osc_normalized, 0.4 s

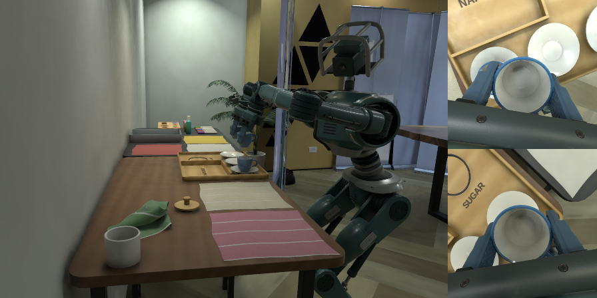R 434 -267 931, 28 -21 -94, -58 -82 1, 61. L 451 -33 939, 27 -19 -94, -57 -82 0, 61. Base. Camera 776 1295 1185, -18 -96 -21, -98 18 2

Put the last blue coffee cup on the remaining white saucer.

[0.050, 0.048, -0.153, 0.000, 0.000, 0.000, 0.07, 0.000, 0.000, 0.000, 0.000, 0.000, 0.000, 0.07, 0.000, 0.000, 0.000]
